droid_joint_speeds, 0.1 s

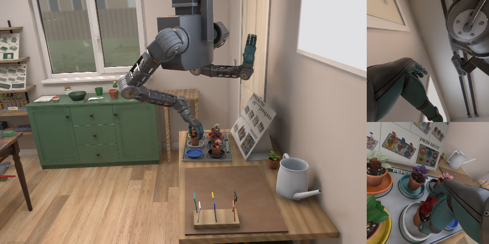R joints -49 14 -58 103 -78 -63 92, 14 2 974, 0 0 -100, 99 -11 0, 51, tips 15 14 125, 21 78 126, 4 81 126, -13 77 121. L joints -48 16 16 138 -2 71 77, 235 227 1481, 34 -84 42, -1 -45 -89, 96, tips 15 12 123, 21 -106 124, 4 -106 125, -13 -107 122. Torso joints 676. Base. Camera 893 -1374 1688, -54 77 -36, 83 56 -4

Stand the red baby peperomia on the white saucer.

[0.00, 0.00, 0.00, 0.00, 0.00, 0.00, 0.00, 0.41, 0.001, -0.026, 0.001, 0.001, 0.023, 0.001, -0.001, 0.023, 0.001, 0.000, 0.025, 0.000, 0.00, 0.00, 0.00, 0.00, 0.00, 0.00, 0.00, 0.00, 0.000, 0.000, 0.000, 0.000, 0.000, 0.000, 0.000, 0.000, 0.000, 0.000, 0.000, 0.000, 0.000, 0.000, 0.000, 0.00]
